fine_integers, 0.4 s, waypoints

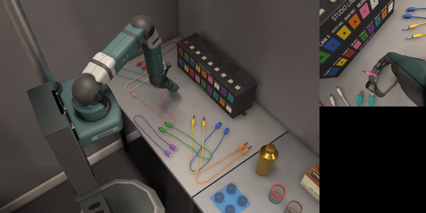R 537 269 83, 30 78 -55, 43 -62 -65, 1, tips 18 34 106, 19 56 108, 6 44 63. Base. Camera -37 -884 1497, 24 57 -78, 89 -46 -6
53658,26919,8291,-21874,-3433,-5909,104,1785,3426,10581,1858,5612,10772,636,4449,6329,0,0,0

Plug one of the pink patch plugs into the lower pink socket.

62483,23699,4602,-22122,1524,-5874,0,1795,3720,10402,1951,5181,10546,633,4447,6317,2,0,0
